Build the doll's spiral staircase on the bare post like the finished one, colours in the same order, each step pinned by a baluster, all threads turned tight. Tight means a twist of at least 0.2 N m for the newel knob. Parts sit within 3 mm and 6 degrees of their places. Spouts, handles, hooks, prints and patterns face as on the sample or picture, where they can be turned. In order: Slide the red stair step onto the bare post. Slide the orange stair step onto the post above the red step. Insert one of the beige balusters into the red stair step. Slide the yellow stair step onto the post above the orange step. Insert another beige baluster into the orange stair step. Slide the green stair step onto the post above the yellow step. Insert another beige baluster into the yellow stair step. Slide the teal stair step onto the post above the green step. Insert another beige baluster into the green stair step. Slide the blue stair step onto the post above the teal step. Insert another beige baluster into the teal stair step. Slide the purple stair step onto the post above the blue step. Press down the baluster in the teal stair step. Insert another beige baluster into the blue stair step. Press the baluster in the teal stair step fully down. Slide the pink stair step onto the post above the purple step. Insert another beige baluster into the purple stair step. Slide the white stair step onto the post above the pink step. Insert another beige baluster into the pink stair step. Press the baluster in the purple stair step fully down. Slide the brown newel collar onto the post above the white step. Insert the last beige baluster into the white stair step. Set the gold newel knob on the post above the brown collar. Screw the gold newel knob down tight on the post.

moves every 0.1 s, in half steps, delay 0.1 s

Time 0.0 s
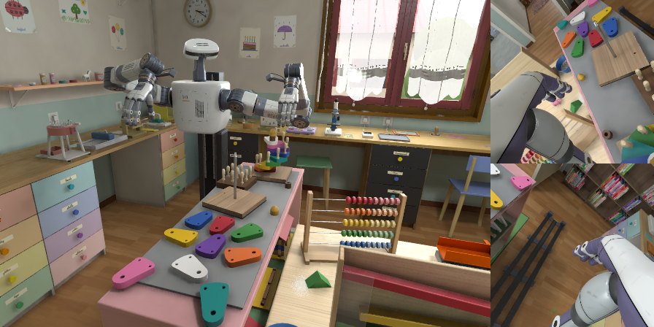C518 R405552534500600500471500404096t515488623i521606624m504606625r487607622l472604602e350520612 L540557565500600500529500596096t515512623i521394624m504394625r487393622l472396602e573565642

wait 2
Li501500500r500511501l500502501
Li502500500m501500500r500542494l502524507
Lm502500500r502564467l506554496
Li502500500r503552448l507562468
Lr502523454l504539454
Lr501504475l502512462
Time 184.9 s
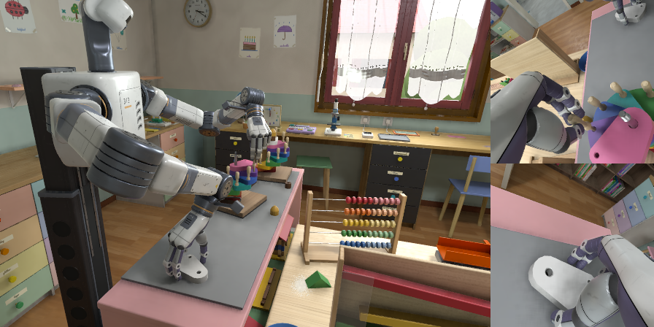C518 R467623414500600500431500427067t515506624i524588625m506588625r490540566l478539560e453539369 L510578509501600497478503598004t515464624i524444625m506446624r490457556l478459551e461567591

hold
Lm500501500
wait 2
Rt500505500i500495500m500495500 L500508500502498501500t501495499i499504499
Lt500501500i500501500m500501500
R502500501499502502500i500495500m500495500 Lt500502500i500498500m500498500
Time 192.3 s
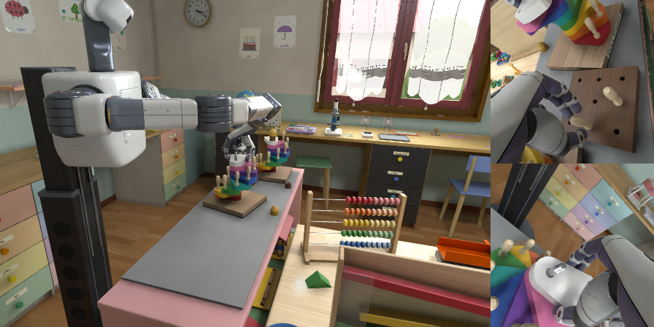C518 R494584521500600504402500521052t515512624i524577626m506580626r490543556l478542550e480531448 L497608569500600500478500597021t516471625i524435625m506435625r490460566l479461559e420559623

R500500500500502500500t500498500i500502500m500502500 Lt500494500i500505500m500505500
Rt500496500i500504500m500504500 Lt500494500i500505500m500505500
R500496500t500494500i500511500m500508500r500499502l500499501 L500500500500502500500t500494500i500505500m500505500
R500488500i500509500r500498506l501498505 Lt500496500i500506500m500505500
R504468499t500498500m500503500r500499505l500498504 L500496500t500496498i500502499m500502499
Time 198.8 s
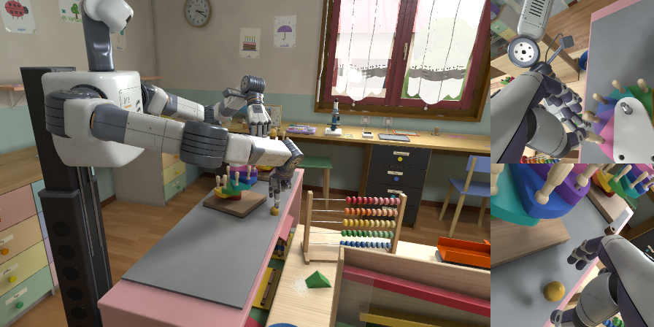C518 R528612494500600500495500600067t515506624i524588626m506588626r490541566l479539560e478542414 L509570516500600500479500598020t515470624i524435625m506435625r490460566l479461559e461562594

L509538499
L506530500t500503501
L504528506t500504502
L501524504
L499522502t500505502
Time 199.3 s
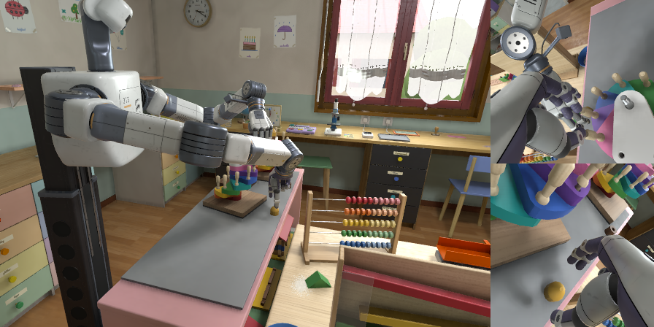C518 R528613493500600500495500600067t515506624i524588626m506588626r490541566l479539560e478542414 L511574516500600501478499598019t515469624i524435625m506435625r490460566l479461559e461563594

hold
Lt501506501
hold
Lt501506501
hold
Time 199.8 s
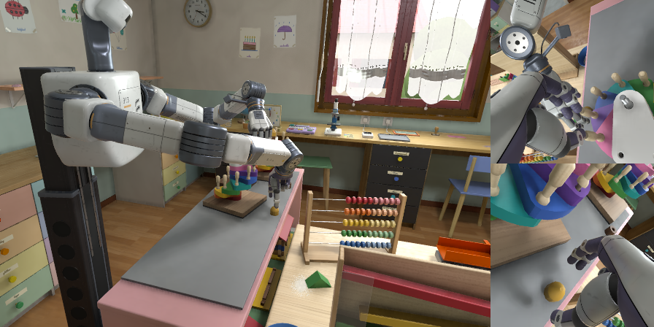C518 R528613493500600500495500600067t515506624i524588626m506588626r490541566l479539560e478542414 L510574516500600501478499598020t514470624i524435625m506435625r490460566l479461559e461563594

L501518503t502506502
L501512503
L501502503497500501500
L501488504
L499482491
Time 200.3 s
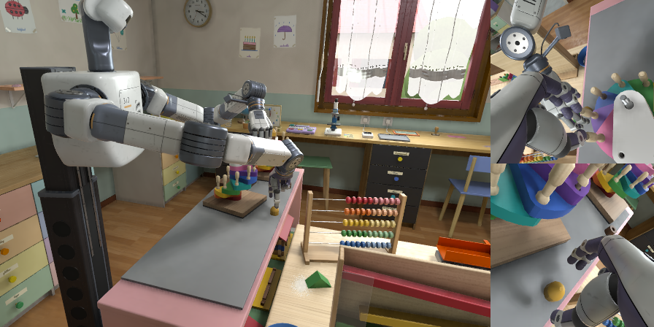C518 R528613493500600500495500600067t515506624i524588626m506588626r490541566l479539560e478543414 L511573516500600501478499598024t515474625i524435625m506435625r490460566l479461559e461562594

L499482468t500499500
L499498451t499496499
L499512449
L500522466
L500524487
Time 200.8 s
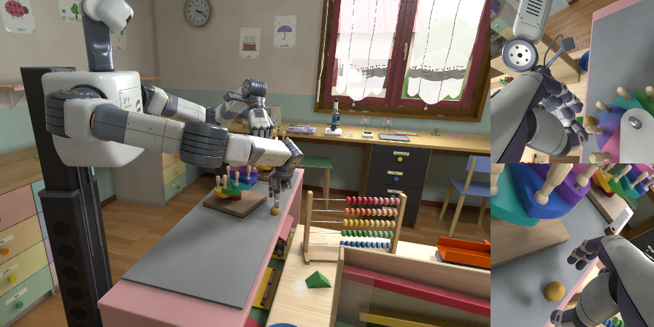C518 R528613493499600500495500600067t515506624i524588626m506588626r490541566l479539560e478542414 L510572507500600500478500598023t515472625i524435625m506435625r490460566l479461559e465563588

L498522499
L499516502
L503512497
L508508490
L508510488t500499500
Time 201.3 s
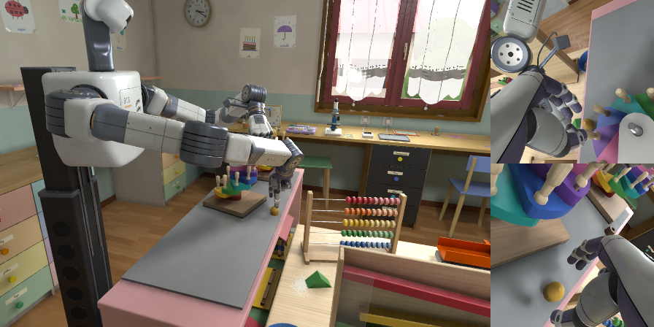C518 R528613494500600500495500600067t515506624i524588626m506588626r490541566l479539560e478542414 L511576506500600500478500598022t515472625i524435625m506435625r490460566l479461559e465565587

L507516492
L505522498
L503526503
L503530503
L502528501
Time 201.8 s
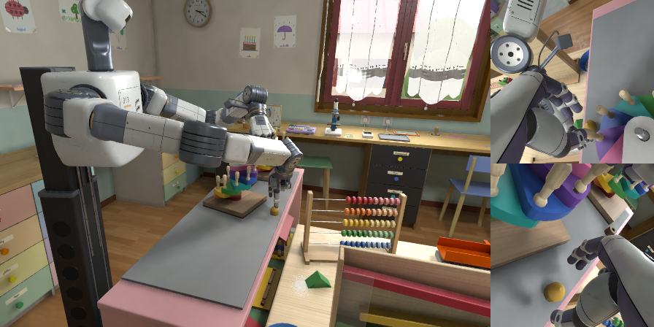C518 R528612494500600500495500600067t515506624i524588626m506588626r490541566l479539560e478542414 L512577505500600500478500598021t515471624i524435625m506435625r490460566l479461559e465565587

hold
L502522501t499501500
L502520501
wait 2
L502506501t499511501i500492500m500492500
L504492501t499512501
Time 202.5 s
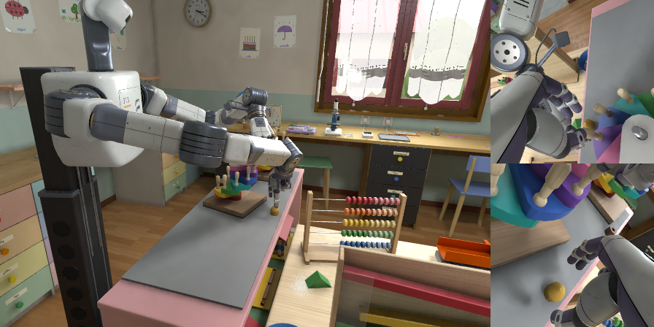C518 R528613494500600500495500600067t515506624i524588626m506588626r490541566l479539560e478542414 L511578505500600500478500598021t515471624i524435625m506435625r490460566l479461559e465565587

L506478502t499513501m500493500
L506468508498498499500t500508500
L515482524500494500500t501500500
L529508542500484500500t501497500
L551538565500464500500t501496500
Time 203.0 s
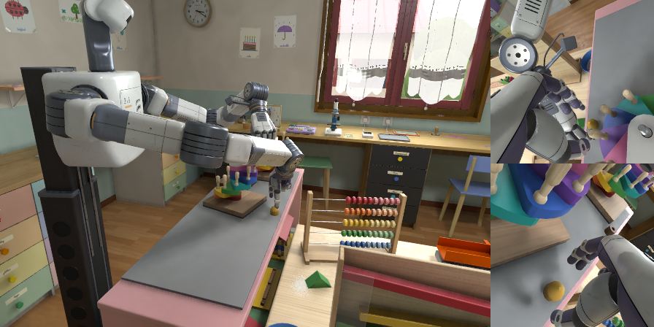C518 R528613493500600500495500600067t515506624i524588626m506588626r490541566l479539560e478542414 L514574508500600500475500597041t515483625i524427625m506427625r490460566l479461559e465563588

L563558580500442500500
L571572593500426500500
L573580598500418500500
L573584598501418498500
L576588597501416498500
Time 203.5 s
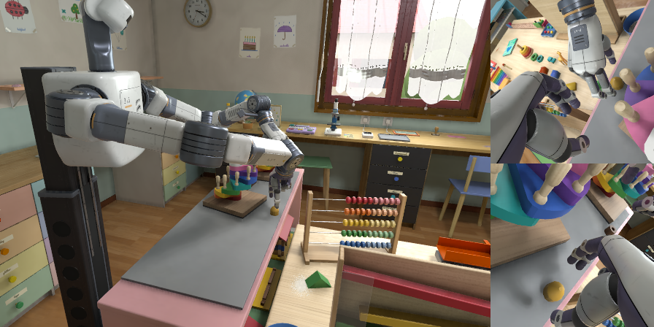C518 R528613494500600500495500600067t515506624i524588626m506588626r490541566l479539560e478542414 L530590530499600500427499568038t515480625i524427625m506427625r490460566l479461559e454569598

L573588592501420498500
L565584585500426500500
L550570567501448498500
L537556550501470498500
L522534527503486499500
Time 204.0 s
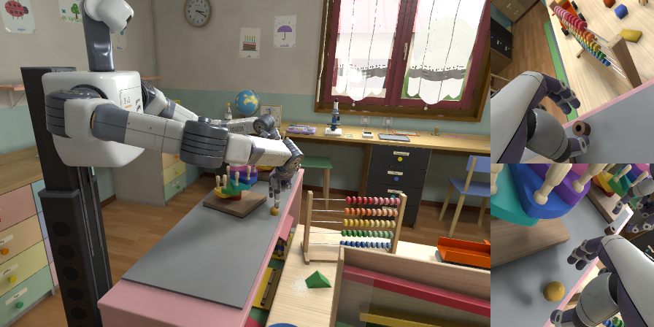C518 R528613494499600500495500600067t515506624i524588626m506588626r490541566l479539560e478542414 L546611551500600499401500517038t515480625i524427625m506427625r490460566l479461559e451575596

L511518510
hold
L500502500
hold
hold
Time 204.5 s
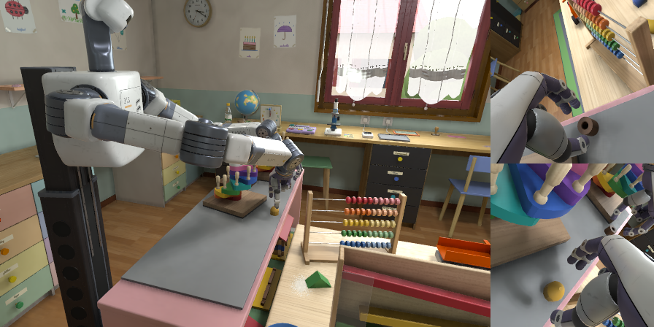C518 R528613494499600500495500600067t515506624i524588626m506588626r490541566l479539560e478542414 L548614554500600500401500513038t515480625i524427625m506427625r490460566l479461559e451575595

hold
L500502500
L500506500
L500518500
L501530498
L500536500e496506499
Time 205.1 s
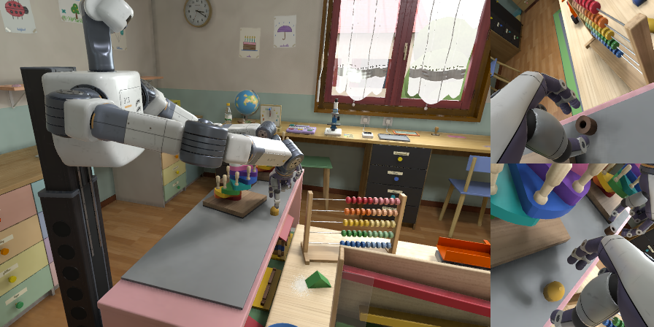C518 R528613494499600500495500600067t515506624i524588626m506588626r490541566l479539560e478542414 L548617554500600500401500513038t515480625i524427625m506427625r490460566l479461559e451576595

L500534500
L499522502
L500512500
L500504500
hold
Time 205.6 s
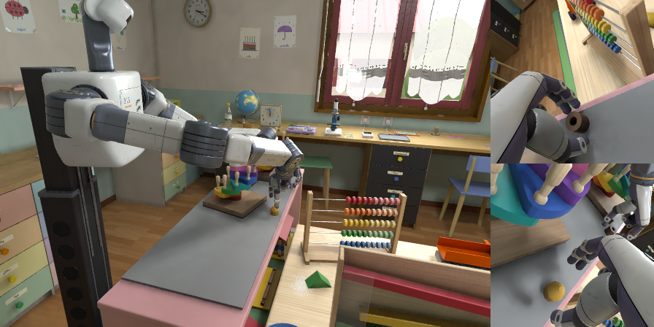C518 R528613494499600500495500600067t515506624i524588626m506588626r490541566l479539560e478542414 L548623554500600500401500513038t515480625i524427625m506427625r490460566l479461559e450577594

hold
Lt500495500i500505500m500505500
hold
L500500500500502500500t500495500i500505500m500505500
Lt500495500i500505500m500505500
L500500500500502500500t500495500i500505500m500505500
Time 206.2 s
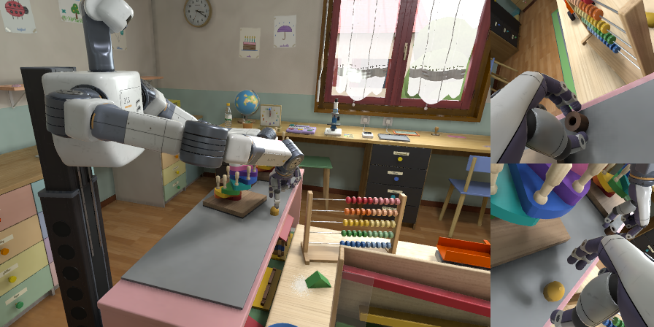C518 R528613493499600500495500600067t515506624i524588626m506588626r490541566l479539560e478542414 L548623554500600500401500514027t515474625i524433625m506433625r490460566l479461559e450577594

Lt500495500i500505500m500505500
L500498500t499500500i500505500m500505500
L500492500t500496499i500502499m500501499
L498466499500504500500t501490497i499503498m500503498r500500498l500500498
L494438498498508499500t502483495i499504498m500504497r500500497
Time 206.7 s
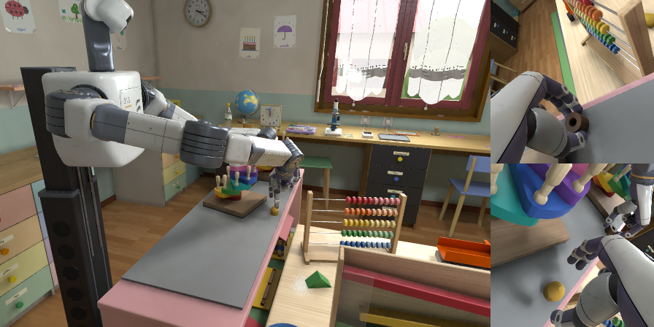C518 R528613493499600500495500600067t515506624i524588626m506588626r490541566l479539560e478542414 L548620554500600500401500515021t515473625i524436625m506436625r490460565l479461559e450576595

L484406496498524499500i499506499m500506498l501500497
L470386496500540500500i499507498r500500497
L450376491500556500500t501487497r500500497l501499497
L431380484500564500500
L413390477500568500500m499507497r500500497l500500498
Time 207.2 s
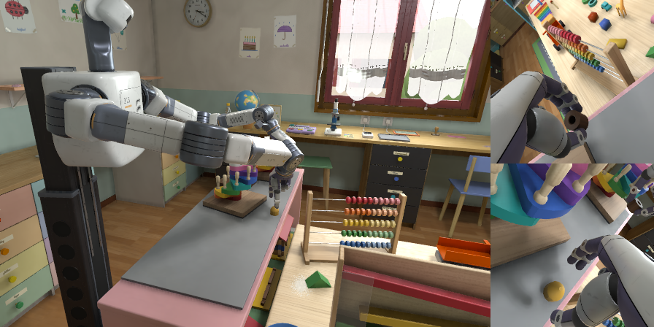C518 R528613494499600500495500600067t515506624i524588626m506588626r490541566l479539560e478542414 L538593551501600500413501549020t515471624i524436625m507436625r490460561l479460555e449566604

L399400468499570502500t501487496l500500498
L389416454499570502500r500499497l500500498
L386428438499570502500
L390444420499570502500
L400458407499568502500r499499498l500499499
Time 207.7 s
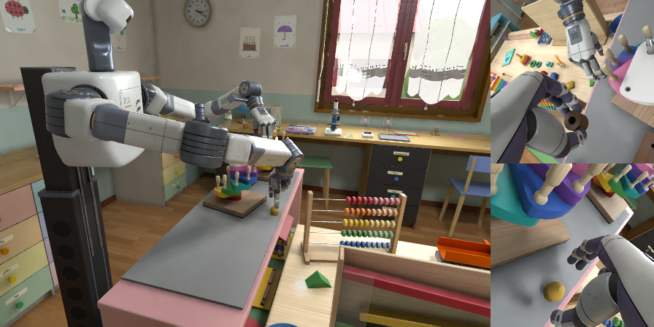C518 R528613494499600500495500600067t515506624i524588626m506588626r490541566l479539560e478542414 L511572538501600500457500590020t515471624i524436625m506436625r491459558l479460552e448559608

L410472395499562502500
L425484396499552502500
L443494411499536502500
L460504433499520502500r500499499l500499499
L477506462
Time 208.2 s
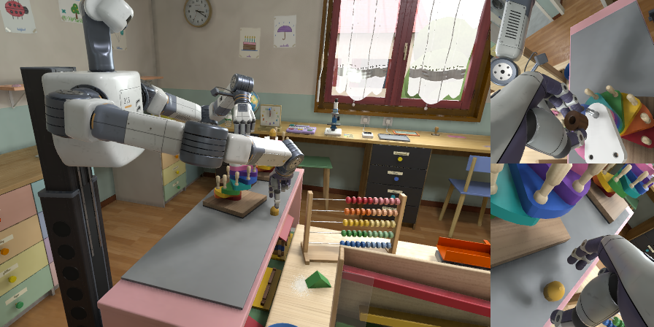C518 R528613493499600500495500600067t515506624i524588626m506588626r490541566l479539560e478542414 L494568515500600500495500600020t515471624i524436625m506436625r490458556l478459551e458562598

L489506483
hold
hold
hold
L501504498
L503508499
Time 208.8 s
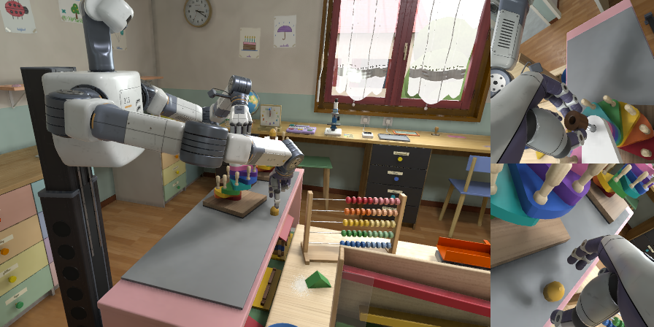C518 R528613494499600500495500600067t515506624i524588626m506588626r490541566l479539560e478542414 L493569513500600500495500600020t515471624i524436625m506436625r490457556l478458551e459563597

L502514501
L502520501
L500526500
L500528500
L500522500
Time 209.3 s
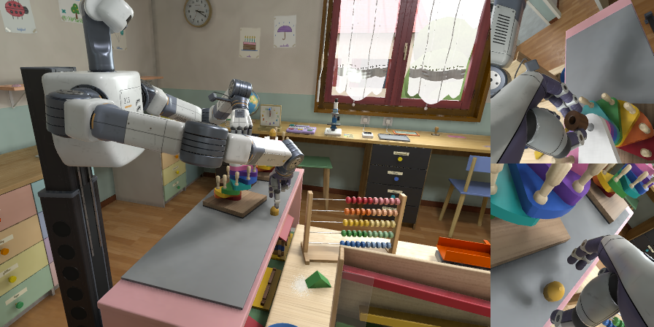C518 R528613494499600500495500600067t515506624i524588626m506588626r490541566l479539560e478542414 L493574513500600500495500600020t515471624i524436625m506436625r490457556l478458551e457565597

L500514500
hold
L500504500
hold
hold
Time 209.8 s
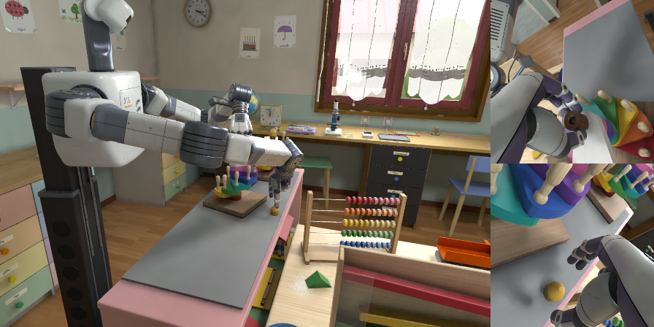C518 R528613493499600500495500600067t515506624i524588626m506588626r490541566l479539560e478542414 L493576513500600500495500600020t515471624i524436625m506436625r490457556l478458551e456566597

hold
L500502500
L500506500
L500512500
L500516500
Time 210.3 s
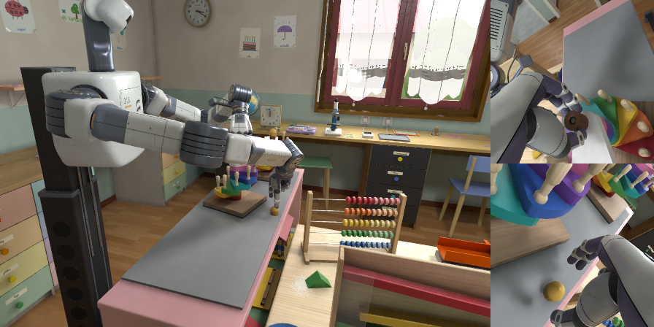C518 R528613493499600500495500600067t515506624i524588626m506588626r490541566l479539560e478542414 L493577513500600500495500600020t515471624i524436625m506436625r490457556l478458551e456566598

L500514500
L500510500
hold
hold
hold
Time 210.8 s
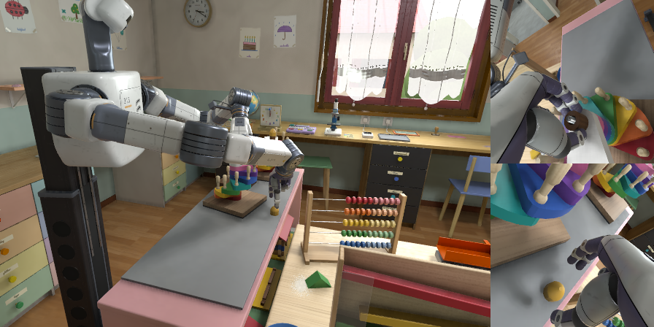C518 R528613494499600500495500600067t515506624i524588626m506588626r490541566l479539560e478542414 L493580513500600500495500600020t515471624i524436625m506436625r490457556l478458551e455567598

Lt500493498i499504499m500503499
Lt500501500i500501500m500501500
L500500500500498500500t500502500i500498500m500498500
Lt500504500i500496500m500496500
L500496500t500507500i500491500m500491500r500501502l500501501
L500490500r500502506l501503503
L499472502r500501505l501502505
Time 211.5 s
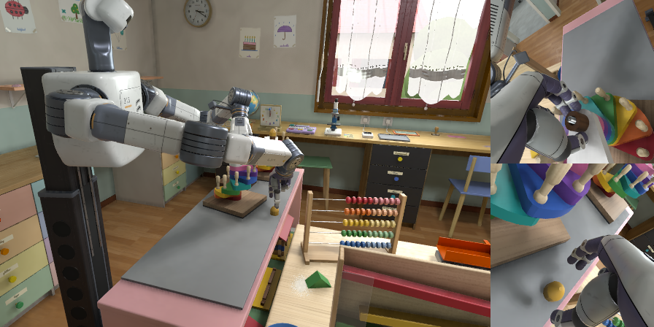C518 R528613494499600500495500600067t515506624i524588626m506588626r490541566l479539560e478542414 L493579513500600500494500600035t515478624i524428625m506429625r490459558l478459552e455567598

L499454508r500501503
L496450524r500500502l500500502
L491458542m501500500r500500502l500500503
L487476566r500500502
L483496588r500500502l500500503e441478564
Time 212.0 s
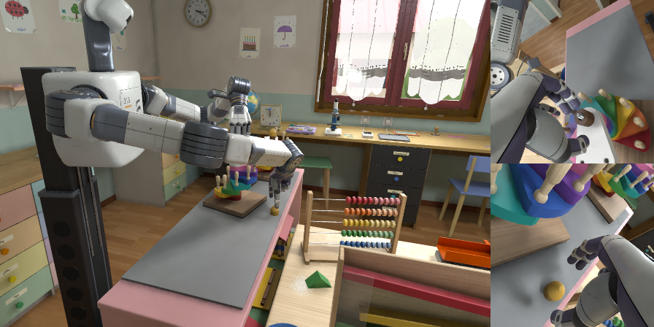C518 R528613493499600500495500600067t515506624i524588626m506588626r490541566l479539560e478542414 L491569521500600499494501600038t515480624i524427625m506427625r490459563l478461557e453562603

L480524608r500500502
L478546622r500500502
L475566623r500500502l501500501
L477578617502502501500
L481588601
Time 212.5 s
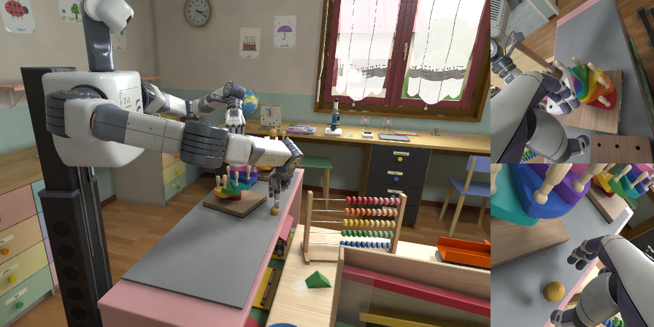C518 R528613494500600500495500600067t515506624i524588626m506588626r490541566l479539560e478543414 L485581550500600499495501600038t515480624i524427625m507427625r490459565l479461559e426555622

L485588584
L490580558
L494564534
L497540514
L499522504
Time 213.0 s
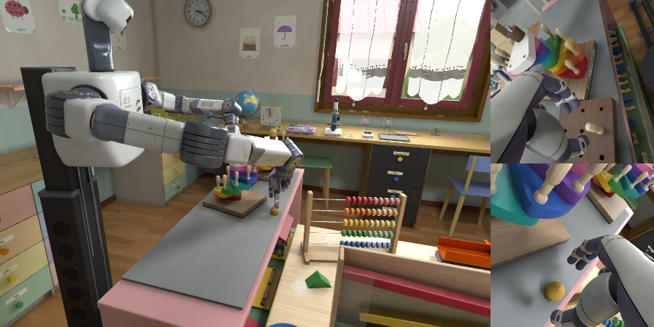C518 R528613494499600500495500600067t515506624i524588626m506588626r490541566l479539560e478542414 L483599564500600500495500600038t515480624i524427625m507427625r490459566l479461560e414549627

hold
L501502498
hold
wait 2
L500506500t500495500i500504500m500505500
L500514500
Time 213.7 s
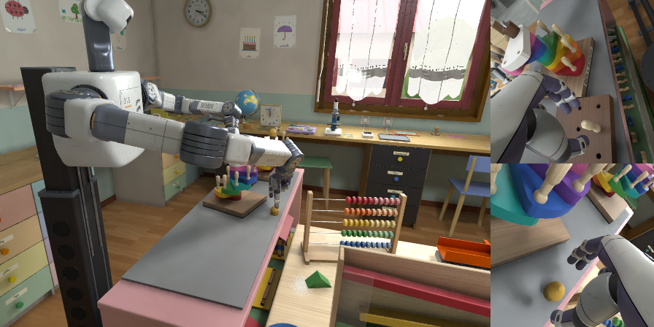C518 R528613493499600500495500600067t515506624i524588626m506588626r490541566l479539560e478542414 L483600563500600500495500600038t515480624i524427625m507427625r490459566l479461560e414550626

L500528500i500504500
L500540500t500496500i500504500m500504500
L500536500i500504500
L500522500t500497500i500504500
Lt500497500i499501500m500502500
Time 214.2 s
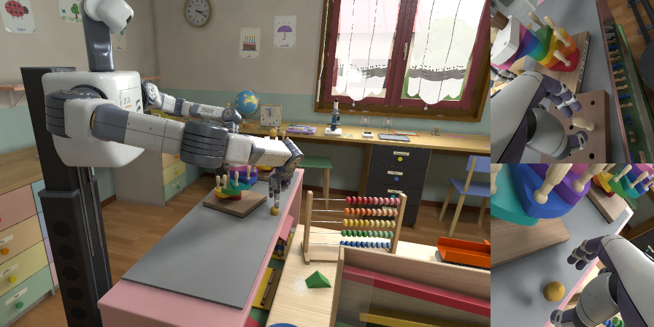C518 R528613494499600500495500600067t515506624i524588626m506588626r490541566l479539560e478542414 L483607563500600500495500600025t515473624i524433625m507434625r490459566l479461560e414553626

Lt500498500i500501500m500501500
L500500500t500496499i499502499m500502499
Lt499500500i500499500m499500500
Li500500501
Lt500497501i500502501m500504501
Li500504500
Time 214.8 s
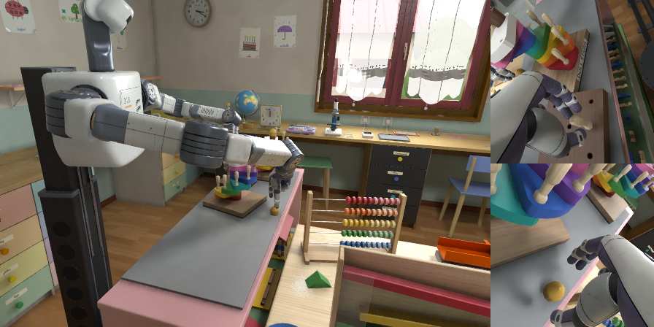C518 R528613494499600500495500600067t515506624i524588626m506588626r490541566l479539560e478542414 L483608563500600500495500600020t515471624i524435626m506436625r490459566l479461560e414553626

L500500500500502500500t500495500i500506500m500505500
Lt500494500i500506500m500506500
Lt500495500i500505500m500505500
L500500500500502500500t500495500i500506500m500505500
L500498500t500498499i500502499m500501499
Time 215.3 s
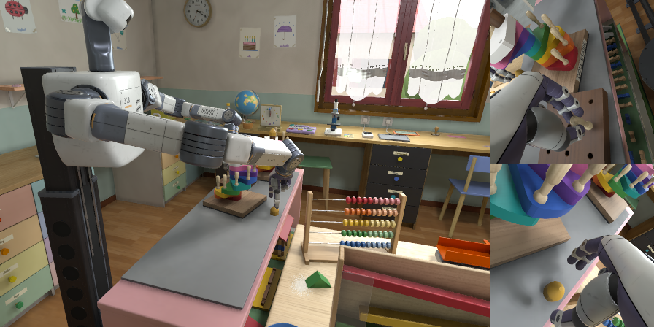C518 R528613493499600500495500600067t515506624i524588626m506588626r490541566l479539560e478542414 L483608563500600500497500600007t515465625i524442626m506443626r490459566l479461560e414553625

L500492500t500493497i499503498m500503498l500500499
L500478500t501489496i499504498m500504497r500500497l500500497
L500456500t501487495i499505498m500506497
L502424494t501488496i499506498r500500497
L507386486498504499500t501489497r500500497l501499498
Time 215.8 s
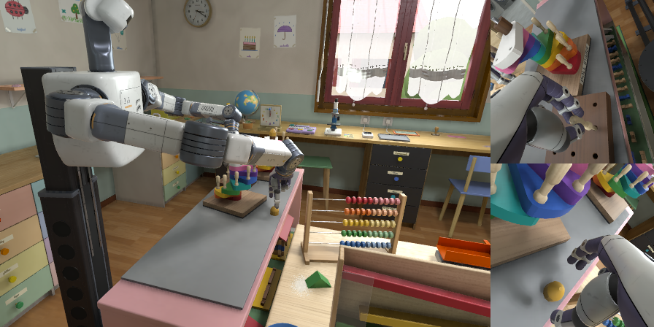C518 R528613494499600500495500600067t515506624i524588626m506588626r490541566l479539560e478542414 L483599563500600500497500600005t515463624i524443625m507443625r490459563l479461557e415551626

L518364468497508501500l501499498e552506487
L530364447497512501500r500500497l501499498e591528467
L540380425497514501500r500500497l500500498
L551400406497514501500
L555424394497512501500r500499497l500500498
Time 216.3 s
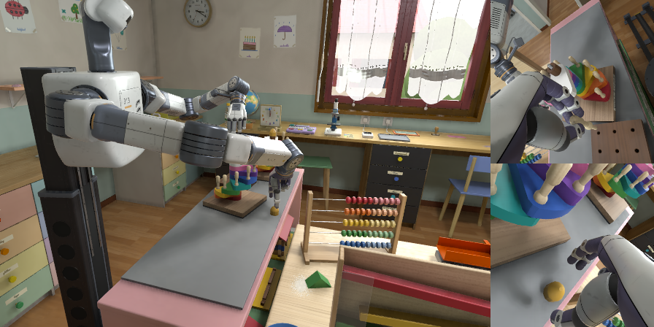C518 R528613494499600500495500600067t515506624i524588626m506588626r490541566l479539560e478543414 L491568548500600498507502600005t515463624i524443625m507443625r490459559l479460554e438556616

L556450392500510500500
L545480410500508500500
L531506437r499499499l500499499
L519518464498502499500
L510518484
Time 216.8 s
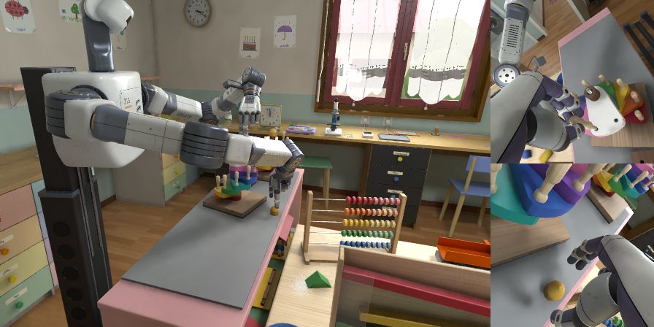C518 R528613493499600500495500600067t515506624i524588626m506588626r490541566l479539560e478543414 L501563528499600498513503599005t515463624i524443625m507443625r490458557l478459552e458558600

L503512497
hold
hold
hold
R500504500t500512500i500489500m500488500 L500502500
R500510500 L501506498503500499500
